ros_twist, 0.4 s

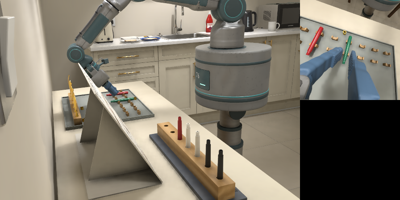R 553 -106 69, -62 0 -79, 0 100 0, 22. Base. Camera 785 1216 444, -28 -91 -30, -95 30 -4

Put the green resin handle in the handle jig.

twist: {linear: {x: 0.000, y: -0.003, z: -0.077}, angular: {x: 0.00, y: 0.00, z: 0.00}}
gripper: {position: 0.022}
cmd_vel: {linear: {x: 0.000, y: 0.000}, angular: {z: 0.000}}
